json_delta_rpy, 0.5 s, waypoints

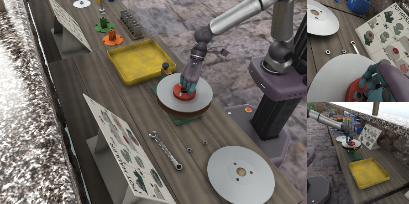R 572 147 918, 0 0 -100, 59 81 0, 15, tips 17 26 106, 17 68 108, 6 43 75, -10 40 66, -21 39 60. Base. Camera 917 863 1674, -16 -66 -73, -97 22 1

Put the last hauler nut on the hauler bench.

{"arm": {"position": {"x": 0.1, "y": -0.1, "z": 0.2}, "grip": 0.05, "thumb": {"thumb_x": 0.7, "thumb_y": 6.1, "thumb_z": 0.1}, "index": {"index_x": 1.3, "index_y": -9.9, "index_z": 0.2}, "middle": {"middle_x": 0.0, "middle_y": 0.1, "middle_z": -0.2}, "ring": {"ring_x": -0.1, "ring_y": -0.1, "ring_z": -0.7}, "little": {"little_x": 0.2, "little_y": 0.0, "little_z": 0.1}}, "base": {"forward": -0.1, "left": 0.0, "turn_left": 0.0}}
